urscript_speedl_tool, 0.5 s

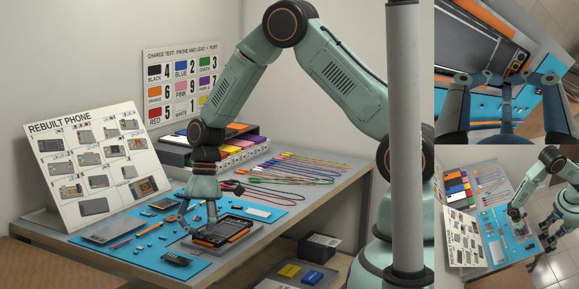R -31 594 1331, -3 95 -30, -55 -27 -79, 14, tips 0 -15 133, 13 8 133, -12 8 133. Base. Camera 614, 0 26 96, 100 -1 0

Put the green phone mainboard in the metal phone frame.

speedl(in_tool([-0.084, -0.096, -0.094, 0.10, -0.04, 0.00]), a=5)
rq_move(176)
set_thumb([0.000, -0.033, 0.002])
set_index([0.026, 0.014, 0.000])
set_middle([-0.027, 0.013, 0.000])
set_base([0.000, 0.000, 0.000])
